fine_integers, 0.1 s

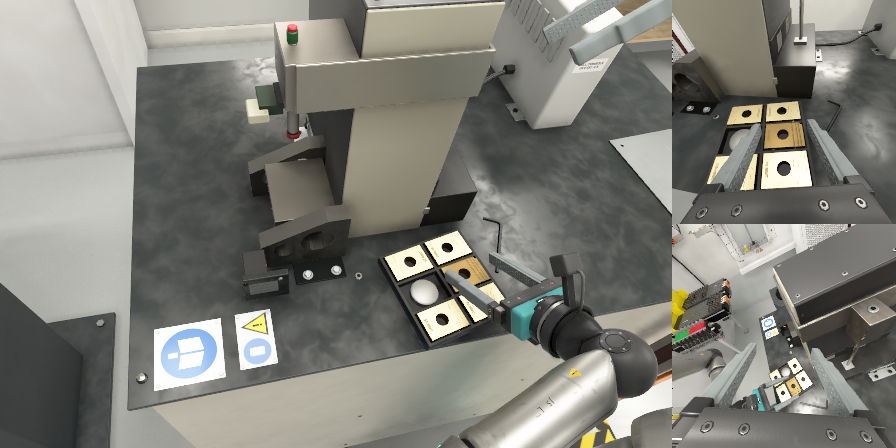R 397 110 370, 3 79 -62, 87 -32 -37, 80. L 322 132 48, 83 17 -54, 21 -98 0, 67. Camera 55 441 623, 54 -18 -82, -22 -97 7
39736,11041,37021,-19998,-11454,-5942,8000,32227,13186,4796,-26539,-2787,-14609,6734

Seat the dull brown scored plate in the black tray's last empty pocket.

39731,11026,37006,-19996,-11452,-5937,8000,32150,12634,7564,-26043,-3305,-14873,8000
